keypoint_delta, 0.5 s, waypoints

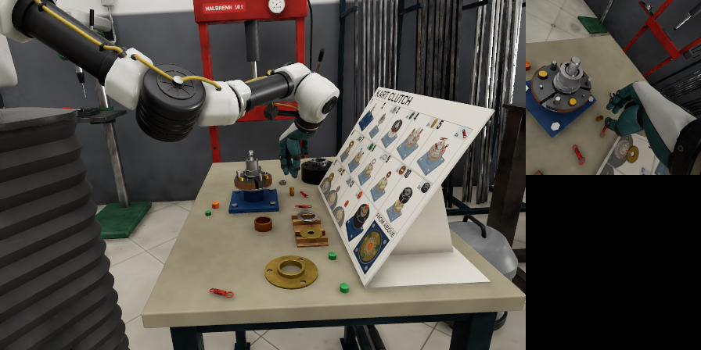R 61 266 797, 0 100 0, -35 0 94, 14, tips 15 32 124, 24 61 126, 7 61 126, -10 40 66, -21 39 59. Base. Camera 1185, -2 32 95, 100 5 0

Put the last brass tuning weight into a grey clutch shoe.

R499506500500500504504500496t500500501i500500500m500500500r500500500l500500499 B500500500
